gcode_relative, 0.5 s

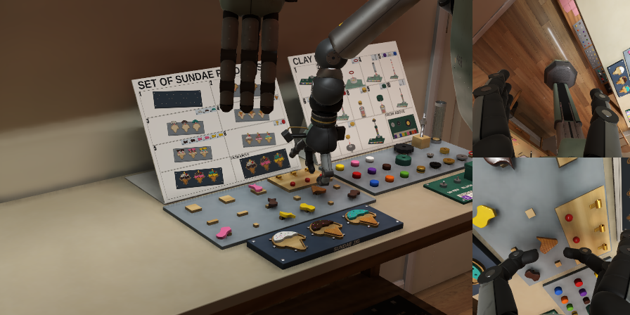R 291 -637 50, 4 -12 -99, 33 -93 13, 36, tips 0 -28 129, 23 103 129, 0 26 131, -23 103 129. L 448 185 507, 0 0 -100, 0 -100 0, 126, tips 0 76 145, 23 -74 147, 0 -74 147, -23 -74 147. Base. Camera 434 1120 765, 3 -93 -36, -100 -4 4

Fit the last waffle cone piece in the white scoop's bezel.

T1 G91 G1 X-1.9 Y-0.1 Z-5.2 A0.0 B0.0 C-1.4 S35.6
